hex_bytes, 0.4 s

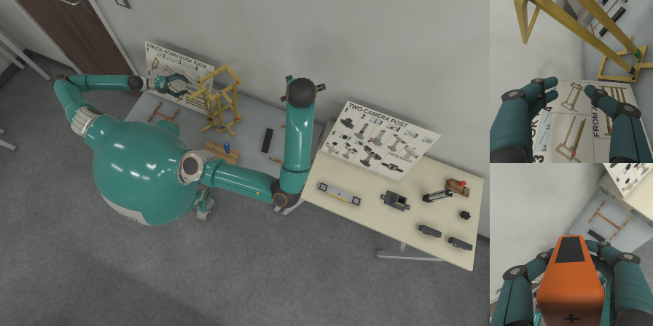R 167 702 490, 11 83 55, 32 49 -81, 35, tips 0 -26 145, 12 26 145, -12 26 146. L -298 1054 788, 94 30 15, -19 85 -49, 40, tips 0 29 145, 12 -28 146, -12 -28 146. Base. Camera 1295, 1 94 33, 100 -1 0

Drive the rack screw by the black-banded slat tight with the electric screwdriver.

8628467D680B82E7EDD6E8008008008008008008008008007E996B8BC5AD8165BCAF6800800800800800800800800800800800800
